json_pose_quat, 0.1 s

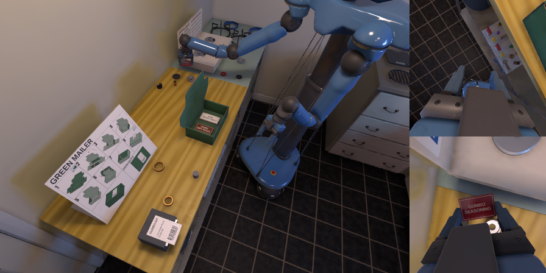R 545 -641 93, -13 -31 -94, -92 38 0, 76. L 457 200 123, 41 0 -91, 1 -100 0, 60. Base. Camera 1060 672 1003, -29 -54 -79, -90 44 3
{"right": {"position": [0.545, -0.641, 0.093], "rotation": [0.143, 0.548, -0.819, 0.095], "gripper": 0.076}, "left": {"position": [0.457, 0.200, 0.123], "rotation": [0.001, 0.978, 0.007, 0.209], "gripper": 0.060}, "base": [0.000, 0.000, 0.000]}

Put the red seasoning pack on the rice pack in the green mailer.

{"right": {"position": [0.546, -0.641, 0.096], "gripper": 0.073}, "left": {"position": [0.457, 0.200, 0.125]}}
